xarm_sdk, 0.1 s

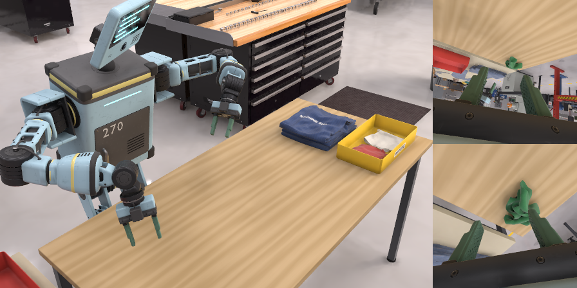R 556 -288 223, 31 -3 -95, 56 81 16, 70. L 385 235 298, 27 -69 -67, 93 37 0, 51. Base. Camera 1406 -871 1138, -59 63 -51, 74 68 -2
right.set_servo_cartesian([556.0, -288.0, 223.5, 170.2, 15.5, 142.5])
right.set_gripper_position(537)
left.set_servo_cartesian([384.8, 234.6, 298.3, 179.9, 47.8, 111.4])
left.set_gripper_position(390)
base.move(0.0, 0.0, 0.0)

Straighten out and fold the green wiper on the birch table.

right.set_servo_cartesian([573.9, -292.7, 211.2, 167.6, 12.5, 133.4])
left.set_servo_cartesian([384.8, 234.7, 298.2, 179.8, 47.9, 111.3])
base.move(-0.1, 0.2, 0.0)
